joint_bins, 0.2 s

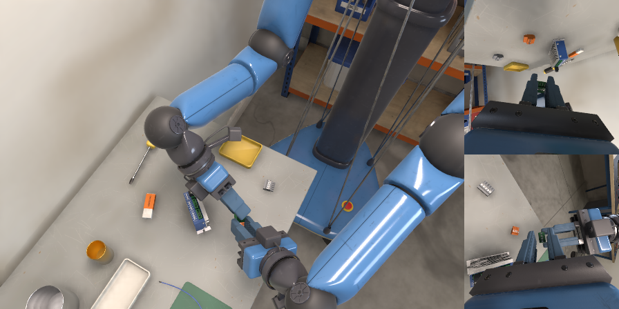R joints 10 14 93 46 -105 23, 531 -139 138, 8 70 -71, 31 66 68, 24. L joints -17 46 31 53 -92 -130, 554 -117 120, -40 -71 -58, 70 -64 32, 19. Torso joints 757. Camera 740 -38 812, -41 -23 -89, -49 87 0

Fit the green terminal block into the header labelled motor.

126 128 126 127 130 128 66 128 128 128 128 128 128 0 128
